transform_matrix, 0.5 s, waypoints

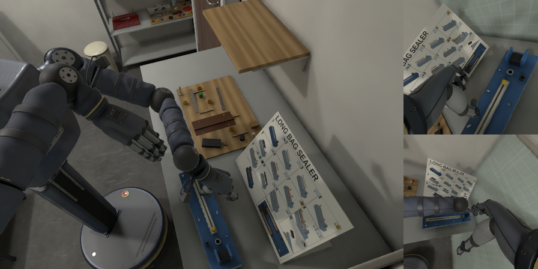R 440 29 439, 0 0 -100, 100 0 0, 96, tips 15 -12 123, 21 106 124, 4 106 125, -13 107 122, -28 104 102. L 627 52 152, -8 -4 -100, -99 -13 9, 31, tips 16 -15 109, 16 -78 110, 6 -44 75, -10 -40 66, -21 -39 60. Camera 728 -245 931, -24 55 -80, 95 30 -8
right matrix: 0.000 1.000 -0.001 0.440 1.000 0.000 0.001 0.029 0.001 -0.001 -1.000 0.439; gripper: 0.096; thumb: 0.015 -0.012 0.123; index: 0.021 0.106 0.124; middle: 0.004 0.106 0.125; ring: -0.013 0.107 0.122; little: -0.028 0.104 0.102
left matrix: 0.129 -0.988 -0.084 0.627 -0.991 -0.126 -0.041 0.052 0.030 0.088 -0.996 0.152; gripper: 0.031; thumb: 0.016 -0.015 0.109; index: 0.016 -0.078 0.110; middle: 0.006 -0.044 0.075; ring: -0.010 -0.040 0.066; little: -0.021 -0.039 0.060

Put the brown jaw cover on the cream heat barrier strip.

right matrix: 0.000 1.000 0.000 0.440 1.000 0.000 0.001 0.029 0.001 0.000 -1.000 0.439
left matrix: -0.395 -0.908 -0.141 0.582 -0.915 0.403 -0.033 0.237 0.087 0.116 -0.989 0.113; gripper: 0.024; thumb: 0.017 -0.019 0.106; index: 0.016 -0.074 0.107; middle: 0.006 -0.043 0.075
